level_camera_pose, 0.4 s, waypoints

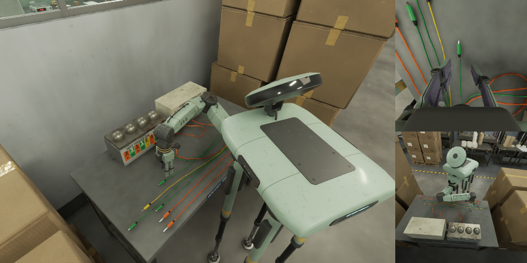R -140 864 673, -4 100 -3, -62 0 78, 44. Base. Camera 952, 2 67 75, 100 -3 0
R465716418496600497438500578044 B500500500

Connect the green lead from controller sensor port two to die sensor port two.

R463720414496600497435500576044
